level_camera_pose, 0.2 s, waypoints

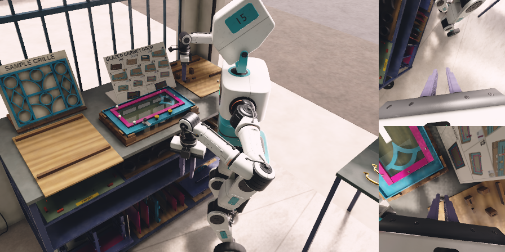R 8 1007 1782, 1 100 0, -7 0 100, 14. L 31 956 915, 0 100 0, 95 0 -30, 27. Base. Camera 1123, 3 61 79, 100 -4 0
R502752696501600500493500600014 L508739479500600500595500470027 B500500500

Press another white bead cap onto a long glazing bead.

R488752688500600500484500599000
